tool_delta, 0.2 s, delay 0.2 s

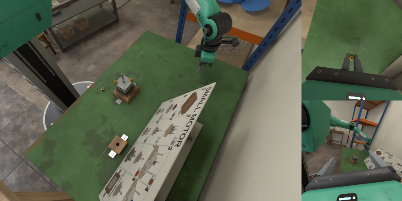R -469 288 142, 65 7 75, 71 -42 -57, 110. L 222 543 477, 1 100 0, -18 0 -98, 13. Base. Camera 617, 0 87 50, 100 0 0

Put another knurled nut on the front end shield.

R500500500 L420560467500499478487 B500500500
